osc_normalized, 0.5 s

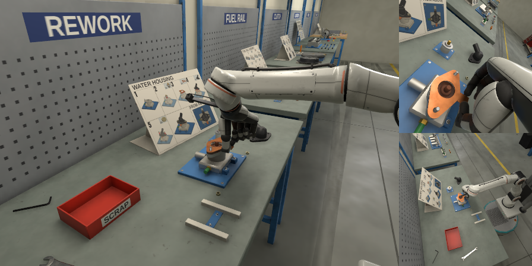R 628 -146 969, 0 0 -100, 0 -100 0, 5, tips 24 46 154, 25 84 156, 9 62 101, -14 58 90, -31 56 81. Base. Camera 349 588 1396, 44 -79 -43, -88 -48 0

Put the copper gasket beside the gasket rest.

[0.001, -0.004, 0.162, 0.000, 0.000, 0.000, 1.00, 0.000, 0.000, 0.000, 0.000, 0.000, 0.000, 0.000, 0.000, 0.000, 0.000, 0.000, 0.000, 0.000, 0.000, 0.000, 0.000, 0.000, 0.000]
